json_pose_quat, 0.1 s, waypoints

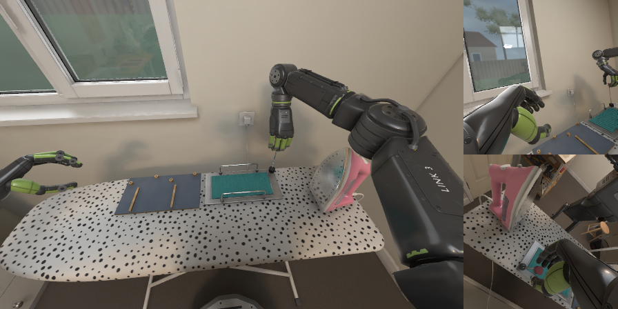R 572 -227 1042, 30 0 -95, -95 -2 -30, 28, tips 15 26 124, 21 68 125, 4 68 125, -13 68 122, -27 71 109. L 426 373 1096, 37 -68 -63, -79 14 -60, 36, tips 15 -22 124, 21 -73 126, 4 -72 125, -13 -73 121, -28 -75 109. Base. Head -6 43. Camera 105 -6 1432, 73 -7 -68, -10 -100 0
{"right": {"position": [0.572, -0.227, 1.042], "rotation": [0.106, -0.705, 0.693, -0.109], "gripper": 0.028, "thumb": [0.015, 0.026, 0.124], "index": [0.021, 0.068, 0.125], "middle": [0.004, 0.068, 0.125], "ring": [-0.013, 0.068, 0.122], "little": [-0.027, 0.071, 0.109]}, "left": {"position": [0.426, 0.373, 1.096], "rotation": [0.038, 0.500, -0.752, 0.426], "gripper": 0.036, "thumb": [0.015, -0.022, 0.124], "index": [0.021, -0.073, 0.126], "middle": [0.004, -0.072, 0.125], "ring": [-0.013, -0.073, 0.121], "little": [-0.028, -0.075, 0.109]}, "base": [0.000, 0.000, 0.000], "head": [-0.098, 0.750]}

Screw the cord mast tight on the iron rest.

{"right": {"position": [0.574, -0.227, 1.042], "rotation": [0.105, -0.701, 0.697, -0.111], "gripper": 0.023, "thumb": [0.015, 0.030, 0.124], "index": [0.021, 0.065, 0.125], "middle": [0.004, 0.064, 0.125], "ring": [-0.013, 0.064, 0.122], "little": [-0.027, 0.068, 0.109]}, "left": {"position": [0.427, 0.373, 1.096], "gripper": 0.035, "thumb": [0.015, -0.021, 0.124], "index": [0.021, -0.072, 0.125]}, "head": [-0.100, 0.750]}
